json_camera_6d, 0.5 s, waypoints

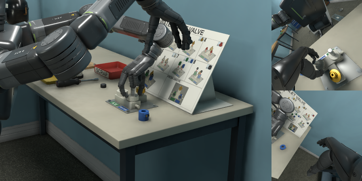R 82 -124 1286, -1 95 31, 85 -16 50, 96, tips 15 -12 123, 21 106 124, 4 106 125, -13 107 122, -28 104 102. L -10 5 1601, -1 95 31, 86 -15 48, 46, tips 18 -17 125, 24 -78 126, 6 -78 125, -10 -42 57, -22 -42 52. Camera 564, 1 -95 -31
{"right": {"position": [0.082, -0.124, 1.286], "rotation": [-0.523, -0.272, 0.808, 0.853, -0.157, 0.498], "gripper": 0.096, "thumb": [0.015, -0.012, 0.123], "index": [0.021, 0.106, 0.124], "middle": [0.004, 0.106, 0.125], "ring": [-0.013, 0.107, 0.122], "little": [-0.028, 0.104, 0.102]}, "left": {"position": [-0.010, 0.005, 1.601], "rotation": [-0.505, -0.272, 0.819, 0.863, -0.148, 0.483], "gripper": 0.046, "thumb": [0.018, -0.017, 0.125], "index": [0.024, -0.078, 0.126], "middle": [0.006, -0.078, 0.125], "ring": [-0.010, -0.042, 0.057], "little": [-0.022, -0.042, 0.052]}}

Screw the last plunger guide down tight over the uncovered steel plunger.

{"right": {"position": [0.081, -0.124, 1.286], "rotation": [-0.522, -0.271, 0.809, 0.853, -0.157, 0.498], "gripper": 0.096, "thumb": [0.015, -0.012, 0.123], "index": [0.021, 0.106, 0.124], "middle": [0.004, 0.106, 0.125], "ring": [-0.013, 0.107, 0.122], "little": [-0.028, 0.104, 0.102]}, "left": {"position": [-0.012, 0.005, 1.604], "rotation": [-0.999, 0.010, -0.047, -0.047, -0.314, 0.948], "gripper": 0.048, "thumb": [0.016, -0.015, 0.125], "index": [0.024, -0.078, 0.126], "middle": [0.006, -0.079, 0.125], "ring": [-0.010, -0.041, 0.064], "little": [-0.021, -0.039, 0.058]}}
